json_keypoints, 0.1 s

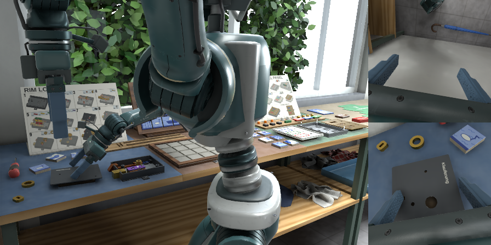R 516 -109 31, 57 42 -71, 60 -80 0, 104. L 252 299 319, -1 -1 -100, -64 76 0, 110. Base. Camera -84 737 452, 24 -94 -25, -97 -25 2
{"right": {"points": [447.8, -159.4, 116.0, 479.3, -59.2, 31.0, 553.3, -159.1, 31.5]}, "left": {"points": [252.7, 300.1, 439.2, 209.7, 349.0, 319.3, 293.5, 249.6, 319.2]}, "base": [0.0, 0.0, 0.000]}

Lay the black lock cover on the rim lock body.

{"right": {"points": [447.8, -159.4, 113.0, 479.3, -59.2, 28.0, 553.3, -159.2, 28.5]}, "left": {"points": [253.0, 300.2, 439.1, 210.0, 349.0, 319.1, 293.7, 249.6, 319.0]}}
